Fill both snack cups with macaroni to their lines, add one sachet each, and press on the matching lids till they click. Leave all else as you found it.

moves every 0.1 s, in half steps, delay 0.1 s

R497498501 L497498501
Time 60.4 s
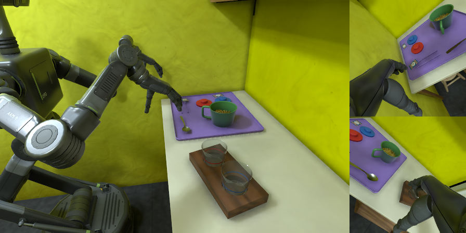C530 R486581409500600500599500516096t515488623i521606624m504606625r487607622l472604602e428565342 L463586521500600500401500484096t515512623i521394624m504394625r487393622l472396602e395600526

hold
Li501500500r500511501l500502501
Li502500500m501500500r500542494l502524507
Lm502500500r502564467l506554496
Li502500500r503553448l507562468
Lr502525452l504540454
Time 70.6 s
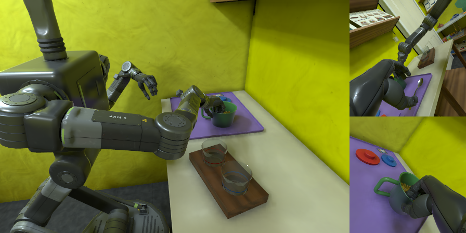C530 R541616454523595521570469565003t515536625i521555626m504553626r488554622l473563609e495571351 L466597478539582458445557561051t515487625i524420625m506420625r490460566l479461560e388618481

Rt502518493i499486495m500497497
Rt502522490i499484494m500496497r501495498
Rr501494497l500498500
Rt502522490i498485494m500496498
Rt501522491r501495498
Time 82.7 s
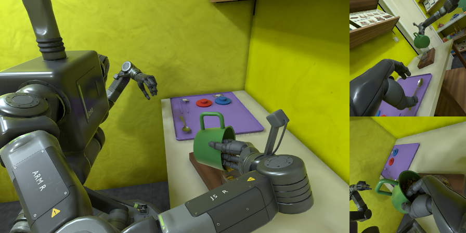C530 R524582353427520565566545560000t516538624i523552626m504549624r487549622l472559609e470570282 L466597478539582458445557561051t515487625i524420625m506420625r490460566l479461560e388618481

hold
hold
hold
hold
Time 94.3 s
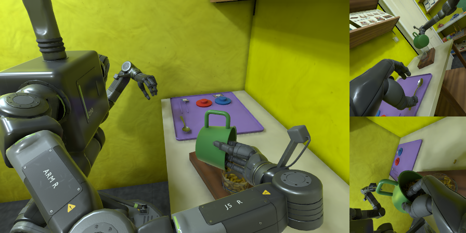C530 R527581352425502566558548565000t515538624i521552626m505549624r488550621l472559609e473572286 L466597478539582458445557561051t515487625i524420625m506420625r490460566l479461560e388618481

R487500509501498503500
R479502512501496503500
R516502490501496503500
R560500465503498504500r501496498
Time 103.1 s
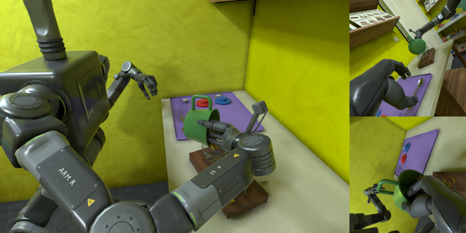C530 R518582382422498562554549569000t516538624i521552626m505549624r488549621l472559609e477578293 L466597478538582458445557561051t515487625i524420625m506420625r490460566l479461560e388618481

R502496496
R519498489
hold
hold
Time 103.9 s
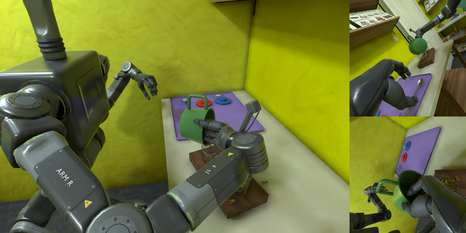C530 R516582383422498563554549569000t516538624i521552626m505549624r488549621l472559609e476578292 L466597478539582458445557561051t515487625i524420625m506420625r490460566l479461560e388618481

hold
Rt501530486r500498499
R495498502
R479500510499498502500
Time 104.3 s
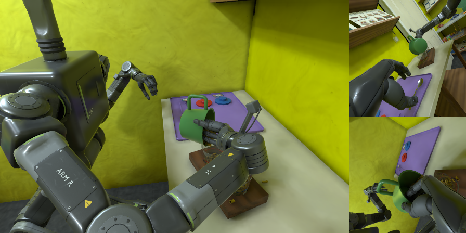C530 R516582382422498563554549569000t516538624i521552626m505549624r488550621l472559609e476578292 L466597478539582458445557561051t515487625i524420625m506420625r490460566l479461560e388618481

R483502507
R529500481
R550498471502500501500
R490498506
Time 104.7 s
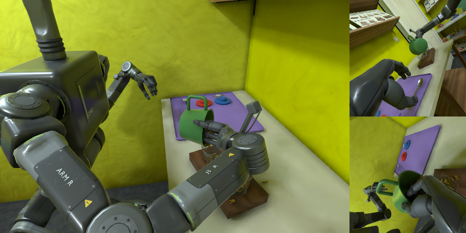C530 R518582381422498562553550569000t516538624i521552626m505549624r487550621l472559609e476578292 L466597478539582458445557561051t515487625i524420625m506420625r490460566l479461560e388618481

R446500533
R496498500
R549496468
R504498497
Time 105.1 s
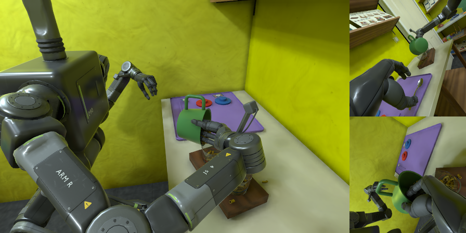C530 R517582382421498562553550569000t516538624i521552626m505549624r487550621l472559609e475579292 L465596478539582458445557561051t515487625i524420625m506420625r490460566l479461560e388618481

R452500530e482504482
R498500499e503494499
R552496468502500501500
R512498493
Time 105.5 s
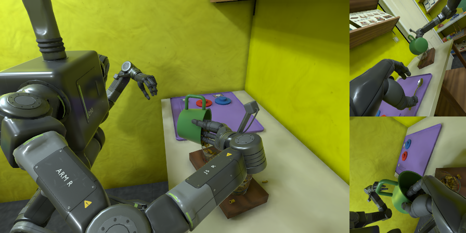C530 R517582382421497562553550569000t516538624i521552626m505549624r487550622l472559609e476578292 L465597478539582458445557561051t515487625i524420625m506420625r490460566l479461560e388618481

R458498526
R470498516
R507498495
R519498489
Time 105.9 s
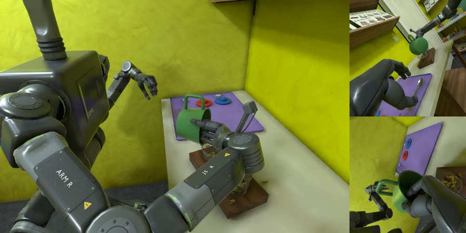C530 R514582383421497562552550569000t516538624i521552626m505549624r487550622l472559609e475579291 L466597478539582458445557561051t515487625i524420625m506420625r490460566l479461560e388618481

hold
hold
hold
hold
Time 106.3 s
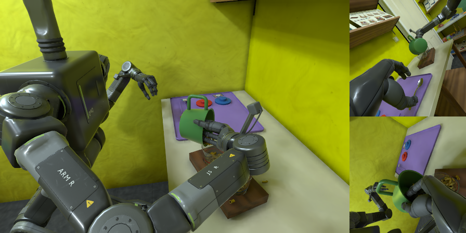C530 R516582382421497562552550569000t516538624i521552626m505549624r487550622l472559609e476578292 L466597478539582458445557561051t515487625i524420625m506420625r490460566l479461560e388618481

hold
hold
hold
hold
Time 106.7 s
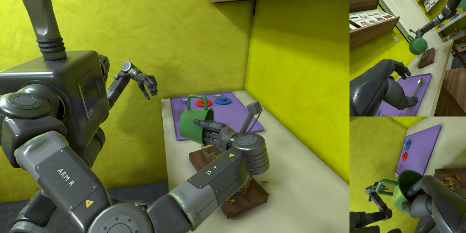C530 R516582382421497562552550569000t516538624i521552626m505549624r487550622l472559609e476578292 L466597478539582458445557561051t515487625i524420625m506420625r490460566l479461560e388618481

hold
R486500506
R482500509
R520500486
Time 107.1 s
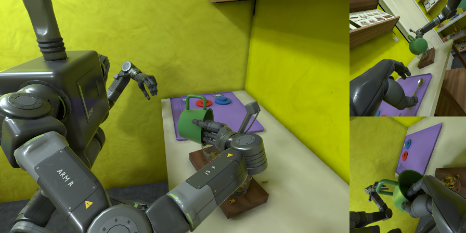C530 R514582383421497561552550569000t516538624i521552626m505549624r487550622l472559609e475579292 L466597478539582458445557561051t515487625i524420625m506420625r490460566l479461560e388618481

R557498466
R518498491502500501500r501496498
R455500527
R458500522
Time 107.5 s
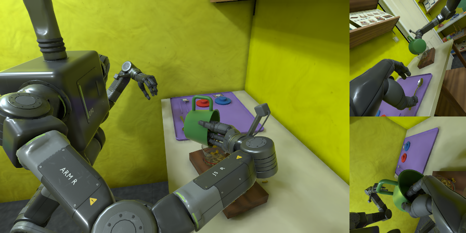C530 R518582381421496562552550570000t516538624i521552626m505549624r488550621l472559609e477578294 L466597478538582458445557561051t515487625i524420625m506420625r490460566l479461560e388618481

R500496496e502492496
R520498487
Rr501497499
hold
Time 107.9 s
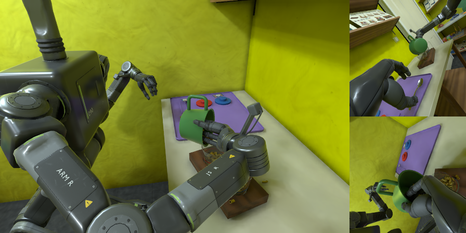C530 R517582382421496562552550570000t516538624i521552626m505549624r488550621l472559609e476578292 L466597478539582458445557561051t515487625i524420625m506420625r490460566l479461560e388618481

R500498500
hold
hold
hold
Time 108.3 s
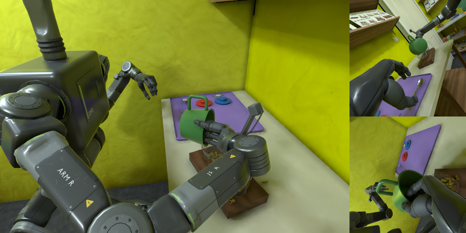C530 R517582382421496562552550570000t516538624i521552626m505549624r488550622l472559609e476578292 L466597478539582458445557561051t515487625i524420625m506420625r490460566l479461560e388618481

hold
hold
R485500508
R479500512501500503500
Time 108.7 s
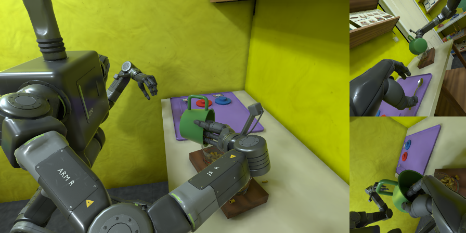C530 R516582382421496562552549570000t516538624i521552626m505549624r488550622l472559609e476578292 L466597478539582458445557561051t515487625i524420625m506420625r490460566l479461560e388618481

R519498489
R557498466
R518498491
R456500525
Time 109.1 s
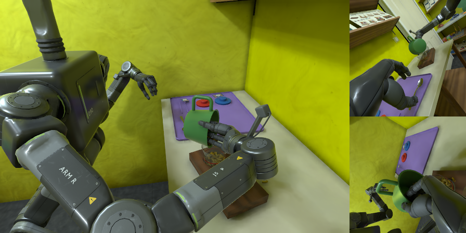C530 R521582379422495562552550570000t516538624i521552626m505549624r488550622l472559609e477578294 L466597478539582458445557561051t515487625i524420625m506420625r490460566l479461560e388618481

R458498522
R502496496
R519498489
hold
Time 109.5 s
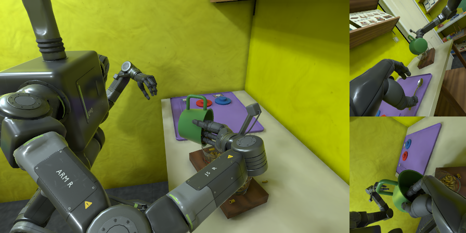C530 R516582382421495562552550570000t516538624i521552626m505549624r488550622l472559609e475579292 L466597478539582458445557561051t515487625i524420625m506420625r490460566l479461560e388618481

hold
R501498498
hold
hold
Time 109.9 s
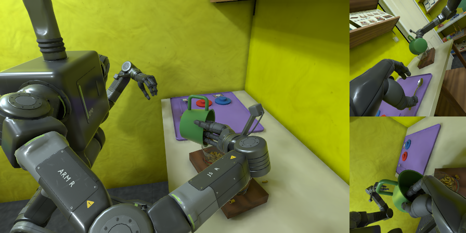C530 R517582382421495561551550570000t516538624i521552626m505549624r488550622l472559609e476579293 L466597478539582458445557561051t515487625i524420625m506420625r490460566l479461560e388618481

hold
hold
hold
R485498508502498501500
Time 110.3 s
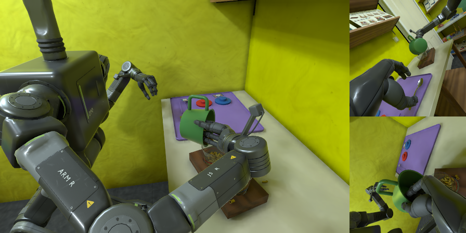C530 R517582382421495561551550570000t516538624i521552626m505549624r488550622l472559609e476579293 L466597478539582458445557561051t515487625i524420625m506420625r490460566l479461560e388618481

R480498513503498504500
R519500489
R557500466501500503500
R518498491e507492504
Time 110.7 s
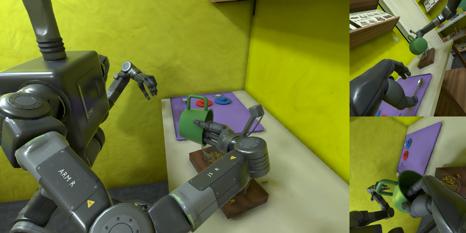C530 R518582381421493561550550571000t516538624i521552626m505549624r488550622l472559609e476579293 L466597478539582458445557561051t515487625i524420625m506420625r490460566l479461560e388618481

R455498527
R458500522i498479490r500498499
R502498496
R520498487
